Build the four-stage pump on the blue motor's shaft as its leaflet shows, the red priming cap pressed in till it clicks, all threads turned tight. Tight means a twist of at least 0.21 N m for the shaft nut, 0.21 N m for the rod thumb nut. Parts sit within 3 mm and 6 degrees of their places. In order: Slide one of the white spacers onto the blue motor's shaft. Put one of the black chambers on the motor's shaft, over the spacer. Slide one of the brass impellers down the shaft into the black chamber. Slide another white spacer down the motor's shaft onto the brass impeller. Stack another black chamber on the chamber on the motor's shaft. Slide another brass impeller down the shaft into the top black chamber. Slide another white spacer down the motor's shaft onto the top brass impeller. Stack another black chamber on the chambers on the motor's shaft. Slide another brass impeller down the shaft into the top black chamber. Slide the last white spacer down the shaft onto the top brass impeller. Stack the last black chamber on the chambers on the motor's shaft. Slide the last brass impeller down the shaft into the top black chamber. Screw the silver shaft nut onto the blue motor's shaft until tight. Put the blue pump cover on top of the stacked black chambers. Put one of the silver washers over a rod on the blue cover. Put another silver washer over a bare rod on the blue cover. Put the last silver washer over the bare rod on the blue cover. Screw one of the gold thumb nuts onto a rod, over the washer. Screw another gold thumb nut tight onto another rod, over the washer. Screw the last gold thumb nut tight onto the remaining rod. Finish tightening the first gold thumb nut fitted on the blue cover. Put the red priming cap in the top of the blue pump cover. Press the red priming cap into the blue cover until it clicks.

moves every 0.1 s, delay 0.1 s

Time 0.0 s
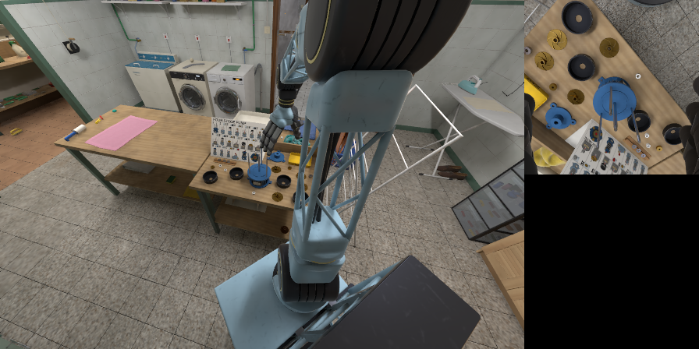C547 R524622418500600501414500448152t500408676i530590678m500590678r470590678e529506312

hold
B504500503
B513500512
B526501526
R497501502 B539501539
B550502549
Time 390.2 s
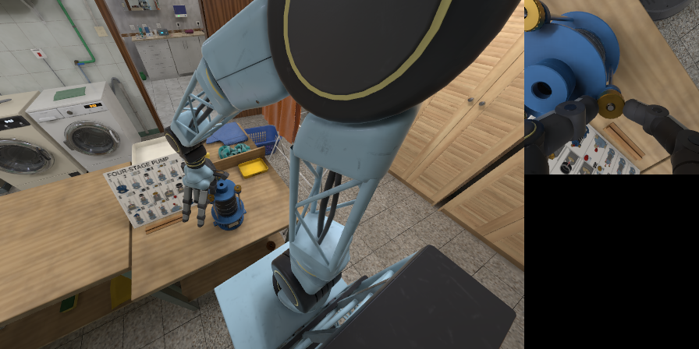C547 R449639352500600500465500406024t500474675i530614665m500521677r470612668e521503291

R501501499500545500500i500492505
R501501499500544500500i500492505r500501499
R501501499500544500500i500492505
R501501499500544500500
R501501499500544500500
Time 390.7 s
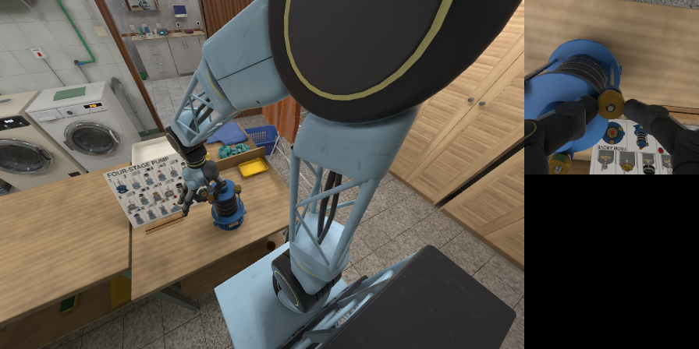C547 R449639352500600500410500457024t500474675i530602673m500521677r470604673e521503291

R501501499500544500500
R500501499500544500500
R500501499500544500500
R500501498500544500500
R500501498500544500500t500507498m500491497r500504498
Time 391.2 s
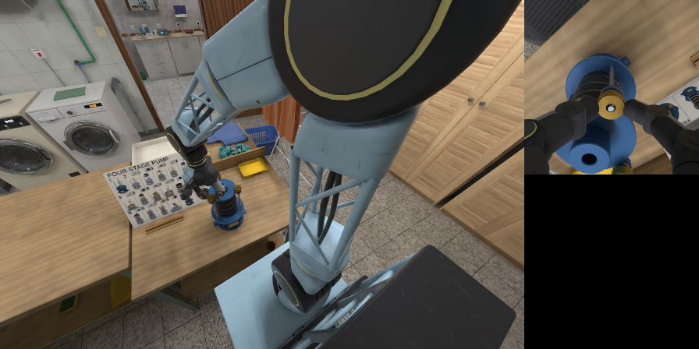C547 R449639352500600500408500539024t500475675i530599675m500522677r470603673e521503291

R500501498500544500500t500502499m500497499r500501499
R500501498500544500500t500499500m500499500r500499500
R499501499500526500500m500500499r500499501
R500501500500493500500t500499500m500500499
R500500500500467500500t500498500m500500499
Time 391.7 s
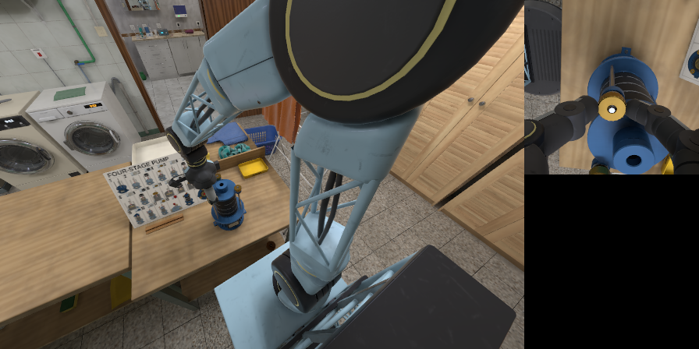C547 R449639352500600500448500585027t500474675i530599675m500524678r470603673e521503291

R500500500500456500500t500496500i500503498m500503500r500502499
R499499500499455500500
R499499500499456500500t500498500
R500499501500456500500i500510494r500508495
R500499500500456500500i500516490m500501501r500512491
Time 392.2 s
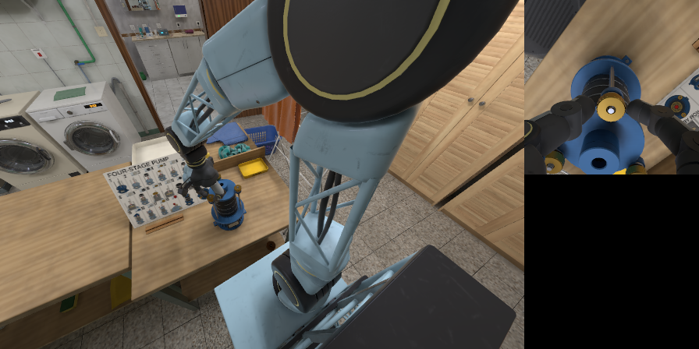C547 R449639352500600500406500534033t500470676i530602673m500527677r470606672e521503291

R500499500500456500500i500516489r500510493
R499498500499457500500i500513490r500513489
R500498500499456500500i500506495r500511491
R500498500500456500500
R500499499500456500500t500499500i500505496r500509492
